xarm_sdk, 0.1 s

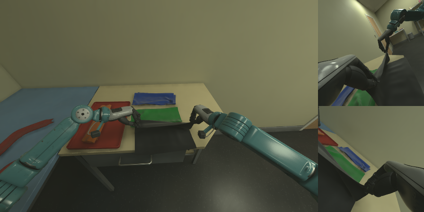R 548 -163 902, 31 17 -93, 93 15 34, 0, tips 14 39 125, 21 49 125, 4 48 126. L 525 101 903, 6 -49 -87, -53 72 -44, 0, tips 13 -41 125, 19 -49 125, 4 -50 126. Base. Head 0 41. Camera 170 0 1325, 75 0 -66, 0 -100 0
right.set_servo_cartesian([548.3, -162.8, 902.1, 159.9, -6.5, 101.8])
right.set_gripper_position(0)
right.move_thumb(14.4, 39.4, 125.1)
right.move_index(21.0, 49.2, 125.3)
right.move_middle(4.4, 48.4, 126.2)
left.set_servo_cartesian([524.6, 100.9, 902.9, -153.0, -12.3, -150.1])
left.set_gripper_position(0)
left.move_thumb(12.8, -40.7, 124.9)
left.move_index(19.1, -48.9, 125.0)
left.move_middle(4.0, -50.1, 125.7)
base.move(0.0, 0.0, 0.0)
head.move(0.0, 41.2)

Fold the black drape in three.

right.set_servo_cartesian([556.9, -162.7, 909.8, 158.8, -6.8, 102.4])
right.move_thumb(16.7, 61.8, 116.1)
right.move_index(19.6, 35.6, 119.1)
right.move_middle(4.8, 41.1, 122.3)
left.set_servo_cartesian([533.5, 103.4, 911.6, -153.7, -13.0, -150.8])
left.move_thumb(17.3, -61.9, 116.5)
left.move_index(19.4, -36.0, 119.9)
left.move_middle(4.8, -43.8, 122.3)
base.move(0.2, 0.1, 0.0)
